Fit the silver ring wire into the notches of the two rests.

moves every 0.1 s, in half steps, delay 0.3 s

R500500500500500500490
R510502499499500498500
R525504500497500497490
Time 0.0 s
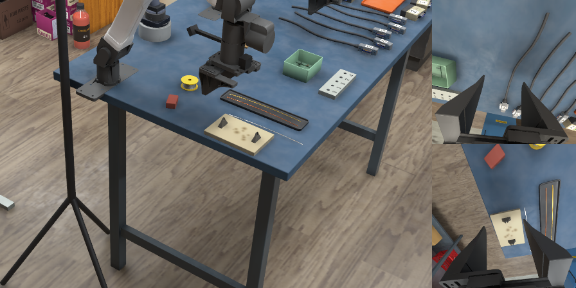C537 R517743629498600502556500583075 L599744753497600501556501583075

R543508497496498493500
R563512495495496491489
R577520490493498490500
R586528492492498488490
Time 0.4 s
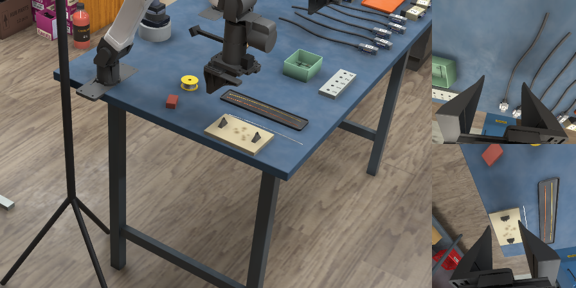C537 R520743629499600501557500582055 L599744753497600501556501583075

R587534491491496486500
R585538490491496486490
R577544492492496488500
R566554496493498490500
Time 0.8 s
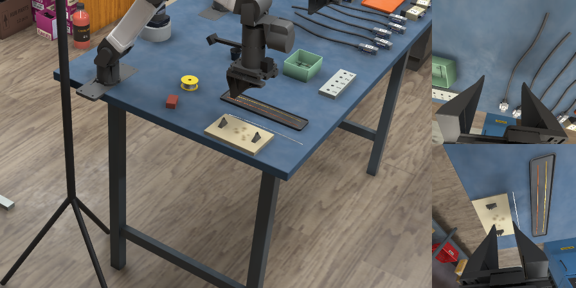C537 R534747628507600496553500585034 L599744753497600501556501583075

R552560498493498492500
R537560499
R521550500
R508538499
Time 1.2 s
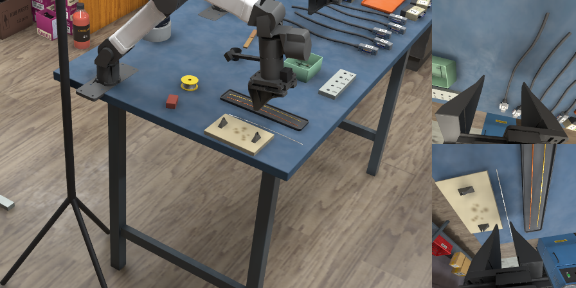C537 R548756627515598491551500586024 L599744753497600501556501583075

R501524502
R501514502
hold
hold
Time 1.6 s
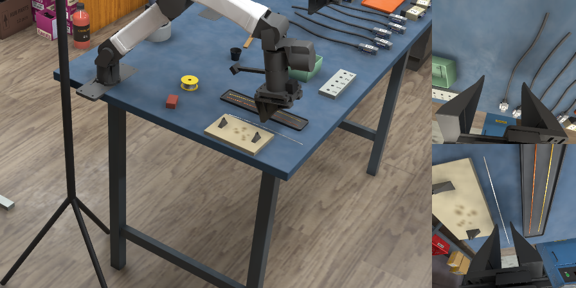C537 R552764626517598490551500586024 L599744753497600501556501583075

R499508498499500503491
R504512492496500501500
R507514489494500502500
R505520490
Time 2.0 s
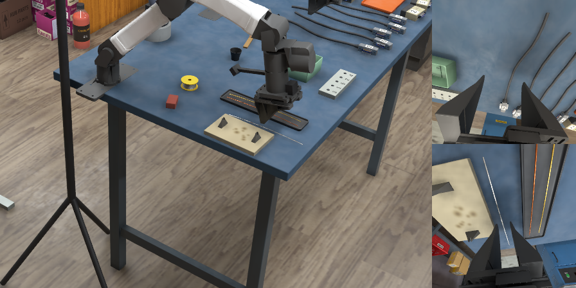C537 R552764626517598490551500586024 L599744753497600501556501583075

R501526497499500503500
R501524502
R498520501
R497514499
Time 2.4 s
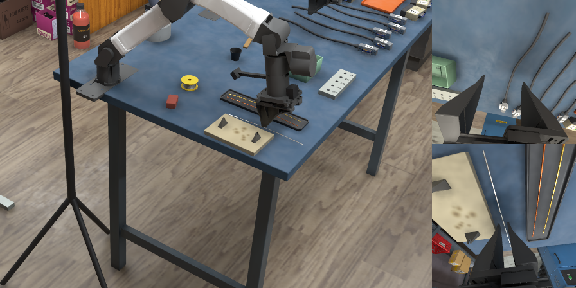C537 R553767625516598488551502586015 L599744753497600501556501583075

hold
hold
R498510501499500503485
hold
hold
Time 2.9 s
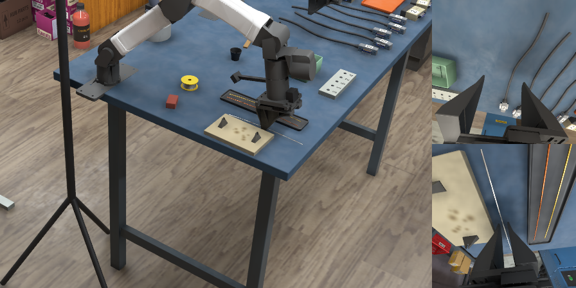C537 R553769625516598488551502586015 L599744753497600501556501583075

hold
R497494499500500500500
R497468499
R492440496500500500500
R483416486501500496500
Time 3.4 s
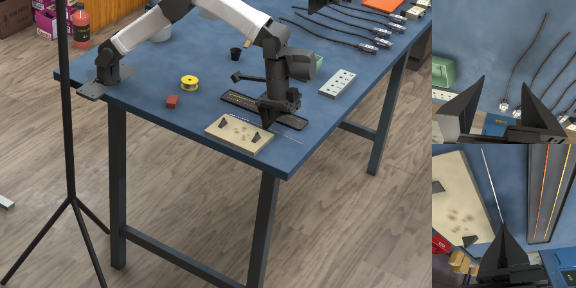C537 R553769625516598488551502586000 L599744753497600501556501583075

R465420475501502496500
R443444466501502496500
R435476462501502496500
R435500468501502497500
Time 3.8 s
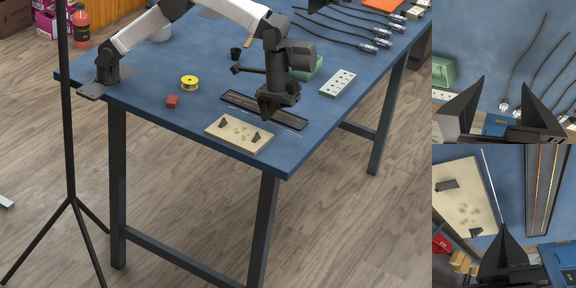C537 R551760624515598489551501586000 L599744753497600501556501583075

R455512477
R472516486
R487512492
R495504497
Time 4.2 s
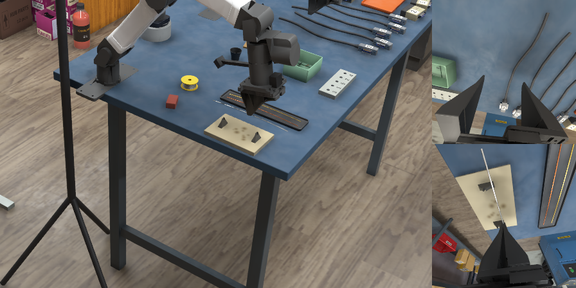C537 R539754617517598489553500585000 L599744754497600501556501583075

hold
hold
R502498499499500498500
R500502500
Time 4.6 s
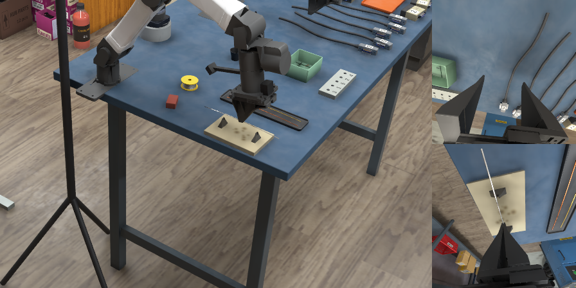C537 R536758615517598489553500585000 L599744754497600501556501583075

R499512498
R500522500503500501500
R499522498
R502520499
R502518499
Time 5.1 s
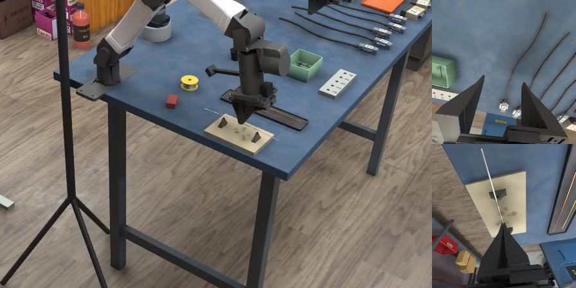C537 R535760615517598489553500585000 L599744753497600501556501583075

R499518498
hold
hold
hold
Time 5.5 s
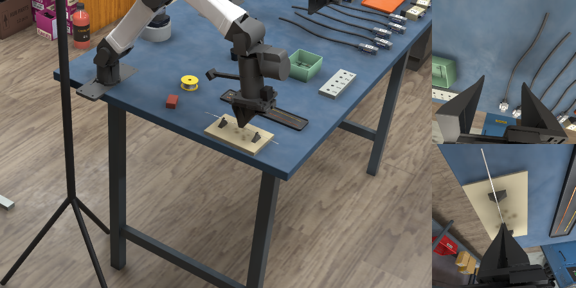C537 R536762615517598489554500584000 L599744753497600501556501583075

R500508500500500500516
hold
hold
hold
R500488500500500500514
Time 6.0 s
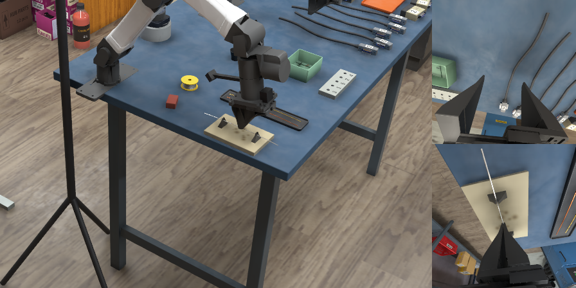C537 R536763615517598489553500585009 L599744753497600501556501583075

R499460498
R494430500499500498500
R488408510
R476410518
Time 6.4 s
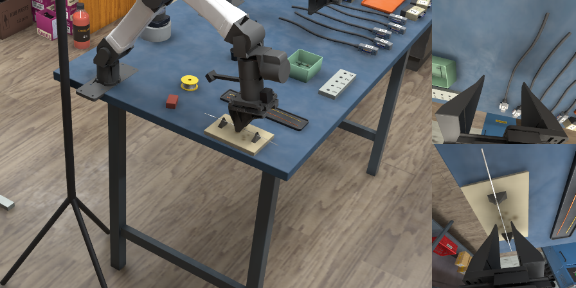C537 R536763615516598489553500585030 L599744753497600501556501583075

R467432521500500500500
R470460518
R482480510
hold
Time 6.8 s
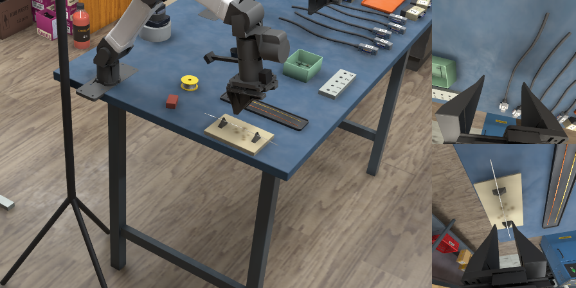C537 R533749617517598489553500585030 L599744753497600501556501583075

R494498502
hold
R499496503500500500500
hold
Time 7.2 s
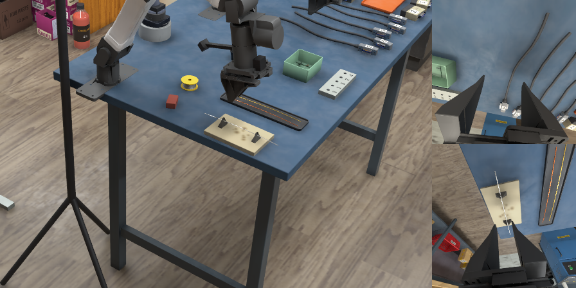C537 R530744619516598490553500585030 L599744753497600501556501583075

hold
hold
hold
hold
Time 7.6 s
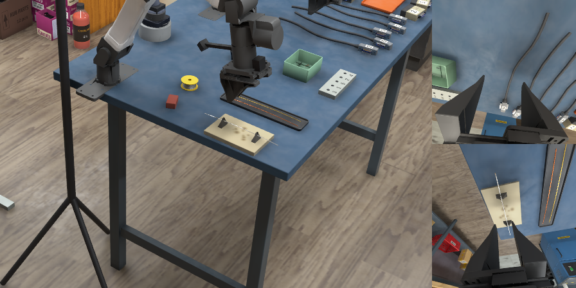C537 R529744619516598490553500585030 L599744753497600501556501583075

hold
hold
hold
hold
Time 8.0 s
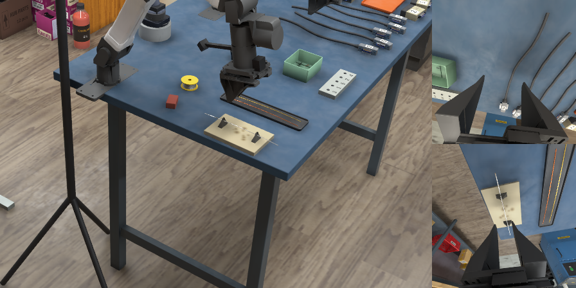C537 R529744619516598490553500585030 L599744753497600501556501583075

hold
hold
hold
hold
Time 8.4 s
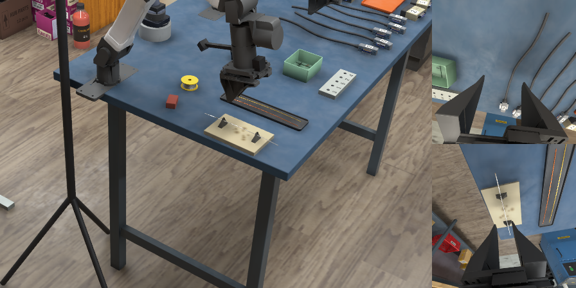C537 R529744619516598490553500585030 L599744753497600501556501583075

done
